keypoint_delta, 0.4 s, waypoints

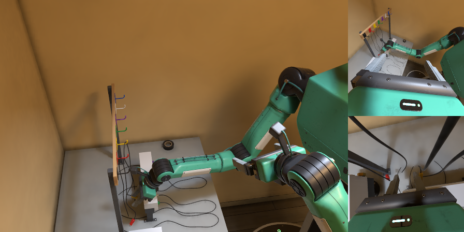R -164 1170 847, -58 82 -7, -15 -2 99, 40. L 210 615 578, -26 56 78, 93 -6 36, 110. Camera 1329, 0 64 76, 100 0 0

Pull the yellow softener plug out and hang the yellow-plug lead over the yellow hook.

R560430510505501468495499532 L500499500500500499500500499
